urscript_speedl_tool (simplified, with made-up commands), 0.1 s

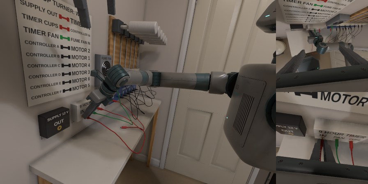R -215 280 547, -56 80 21, 35 0 94, 11. L -123 -111 413, 0 85 52, 29 -50 81, 128. Base. Camera 403, 3 25 97, 99 -10 0

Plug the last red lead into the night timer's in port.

right: speedl(in_tool([0.040, 0.004, 0.031, 0.00, 0.00, 0.00]), a=5)
right: rq_move(254)
left: speedl(in_tool([-0.004, 0.002, -0.002, 0.00, 0.00, 0.00]), a=5)
left: rq_move(0)
set_base([0.000, 0.000, 0.00])
